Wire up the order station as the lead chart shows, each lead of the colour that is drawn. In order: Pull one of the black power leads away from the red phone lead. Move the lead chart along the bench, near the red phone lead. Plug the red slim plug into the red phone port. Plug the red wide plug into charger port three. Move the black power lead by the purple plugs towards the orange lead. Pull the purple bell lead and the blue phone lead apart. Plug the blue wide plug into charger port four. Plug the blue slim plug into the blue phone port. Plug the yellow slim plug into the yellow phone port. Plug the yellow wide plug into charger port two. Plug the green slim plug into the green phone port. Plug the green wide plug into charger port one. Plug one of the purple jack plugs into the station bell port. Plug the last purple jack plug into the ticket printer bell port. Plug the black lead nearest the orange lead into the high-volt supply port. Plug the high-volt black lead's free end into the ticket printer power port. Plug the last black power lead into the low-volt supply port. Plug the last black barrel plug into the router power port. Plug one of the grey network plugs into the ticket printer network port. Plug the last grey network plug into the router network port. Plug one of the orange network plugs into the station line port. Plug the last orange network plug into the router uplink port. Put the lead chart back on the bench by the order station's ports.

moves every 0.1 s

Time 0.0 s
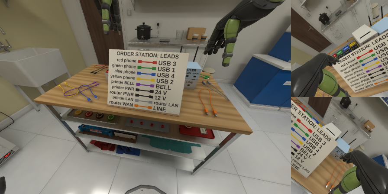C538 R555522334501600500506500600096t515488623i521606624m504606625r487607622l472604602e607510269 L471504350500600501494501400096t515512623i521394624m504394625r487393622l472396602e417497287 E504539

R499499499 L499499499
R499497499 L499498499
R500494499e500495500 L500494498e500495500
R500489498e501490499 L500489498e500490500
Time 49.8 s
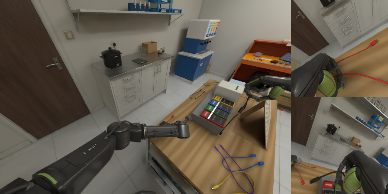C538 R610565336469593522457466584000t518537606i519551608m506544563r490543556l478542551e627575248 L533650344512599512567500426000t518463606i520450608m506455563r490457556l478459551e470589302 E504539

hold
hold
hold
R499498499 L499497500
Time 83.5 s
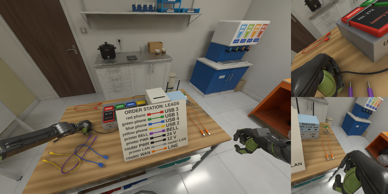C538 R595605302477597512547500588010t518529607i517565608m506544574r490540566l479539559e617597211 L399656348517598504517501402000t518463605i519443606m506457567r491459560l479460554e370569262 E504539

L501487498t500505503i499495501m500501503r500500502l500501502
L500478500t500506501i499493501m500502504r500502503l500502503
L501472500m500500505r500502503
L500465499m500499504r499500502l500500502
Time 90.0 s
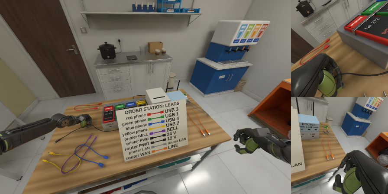C538 R595605302477597512547500588010t518529607i517565608m506544574r490540566l479539559e617597211 L396651357518598501503500400000t517462606i519449608m507456564r490458557l478459552e372568267 E504539

Lr500499499
L500499498
L502499492
L504499486
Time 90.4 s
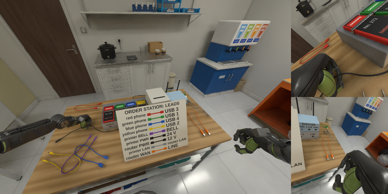C538 R595605302477597512547500588010t518529607i517565608m506544574r490540566l479539559e617597211 L396651355518598500503500400000t517462606i519449608m507455563r490458557l478459551e371568266 E504539

L505499483
L504499482
L504501483
L504503486
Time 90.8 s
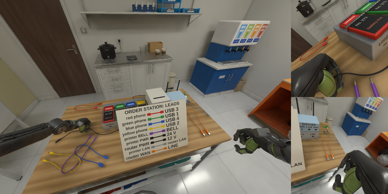C538 R595605302477597512547500588010t518529607i517565608m506544574r490540566l479539559e617597211 L398651348518598501503500400000t517462606i519449608m507455563r490458557l478459551e369566261 E504539

L503505490
L502507493
L502507495
L502507496i501504498
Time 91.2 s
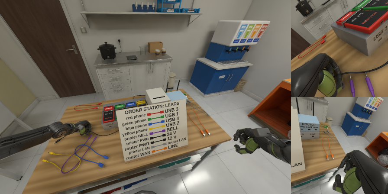C538 R595605302477597512547500588010t518529607i517565608m506544574r490540566l479539559e617597211 L399655345518598501503500400000t517462606i519449608m507455563r490458557l478459551e369566260 E504539

L501504497t500499499i500500499m500500502r500500502l500500501
Lt500505501i499492500m500500504r500501504l500501503
Lt500508501i498487500m500500507r500502508l501502507
Lt500509501i498488500m500501505
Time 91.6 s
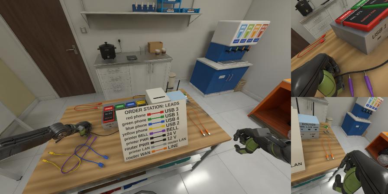C538 R595605302477597512547500588010t518529607i517565608m506544574r490540566l479539559e617597211 L399655345518598500503500400005t517467606i518439608m507456569r490460563l479461557e369567260 E504539

Lt500505500m500500503l500500503
Li500498500m500501505r500500502l500500502
hold
L500498500
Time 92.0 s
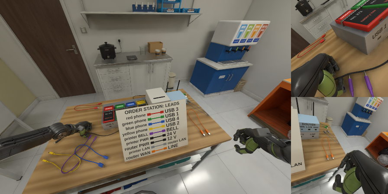C538 R595605302477597512547500588010t518529607i517565608m506544574r490540566l479539559e617597211 L399655345518598500503500400009t517470606i518435608m507457574r490460566l479461559e369567260 E504539

L500493500
L500487499
L500483499
L501481500
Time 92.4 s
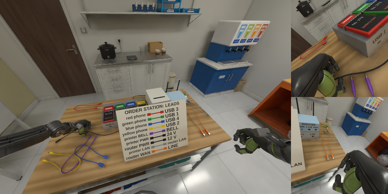C538 R595605302477597512547500588010t518529607i517565608m506544574r490540566l479539559e617597211 L399650345518598501503500400009t517471606i518435608m507457575r490460566l479461559e368565258 E504539

L501475500
L500469500
L500466499
L501466499
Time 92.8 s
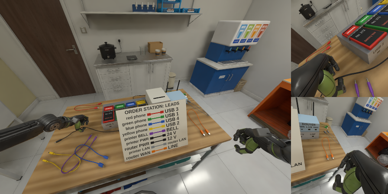C538 R595605302477597512547500588010t518529607i517565608m506544574r490540566l479539559e617597211 L399637345517598501503500400009t517471606i518435608m507457575r490460566l479461559e367561254 E504539

L501473499
L501481500
L501491500
L500497500
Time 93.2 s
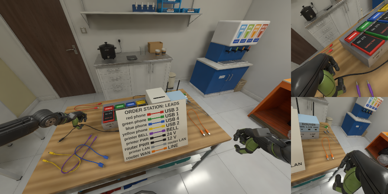C538 R595605302477597512547500588010t518529607i517565608m506544574r490540566l479539559e617597211 L399630345517598500503500400009t517471606i518435608m507457575r490460566l479461559e366558252 E504539

hold
hold
hold
L499508496
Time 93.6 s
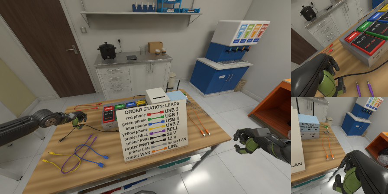C538 R595605302477597512547500588010t518529607i517565608m506544574r490540566l479539559e617597211 L399631345518598501503500400009t517471606i518435608m507457575r490460566l479461559e366558252 E504539

L498517493
L498522491
L498523491
L498524491
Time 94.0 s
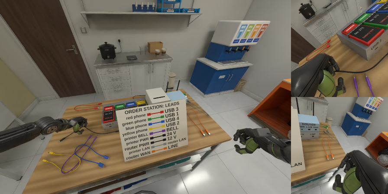C538 R595605302477597512547500588010t518529607i517565608m506544574r490540566l479539559e617597211 L398641341518598500503500400009t517471606i518435608m507457575r490460566l479461559e366559252 E504539

L498523491
L498522491
L498520493
L499517496
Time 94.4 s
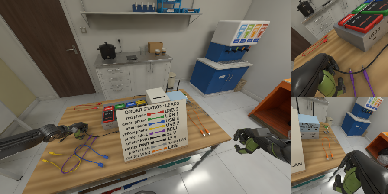C538 R595605302477597512547500588010t518529607i517565608m506544574r490540566l479539559e617597211 L397651338518598500503500400009t517471606i518435608m507457575r490460566l479461559e367562253 E504539

L499513498
L500510499
L500509499t499506500i499494500
Lt498515504i497484504
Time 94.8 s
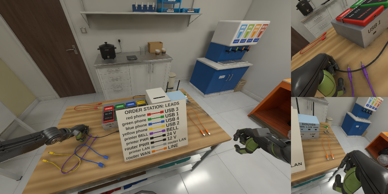C538 R595605302477597512547500588010t518529607i517565608m506544574r490540566l479539559e617597211 L397655338518598500503500400014t517474607i517432608m507457575r490460566l479461559e367564254 E504539

hold
L501499500t499511504
Lt497506502i499494502
Lt498505502i500495502
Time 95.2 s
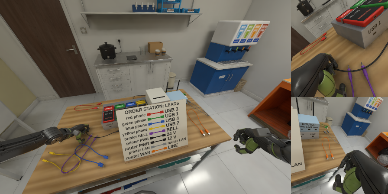C538 R595605302477597512547500588010t518529607i517565608m506544574r490540566l479539559e617597211 L397655339518598501503500400032t515485610i515420612m507457575r490460566l479461559e367564255 E504539

L500501498t498505501i500496501
L500497498t500505501
L500492499
L500486500t501501500i500501500
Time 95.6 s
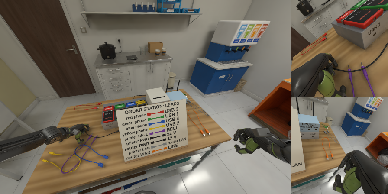C538 R595605302477597512547500588010t518529607i517565608m506544574r490540566l479539559e617597211 L397652338518598500503500400038t514490611i515416612m507457575r490460566l479461559e367563254 E504539

L500481500t501498500i500502500
L500473500
L501466499
L501462499
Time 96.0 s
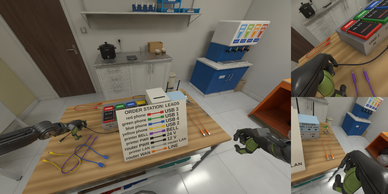C538 R595605302477597512547500588010t518529607i517565608m506544574r490540566l479539559e617597211 L397640338517598501503500400035t515488611i515418612m507457575r490460566l479461559e366559250 E504539

L500461500
L500468500
L501477500
L501488500
